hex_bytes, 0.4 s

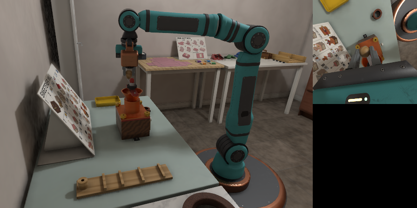R -114 255 949, -2 100 8, 99 1 14, 29. Base. Camera 506, 2 39 92, 100 -4 0

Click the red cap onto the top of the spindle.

8028BB7FD7C9810A4DD1A800800800
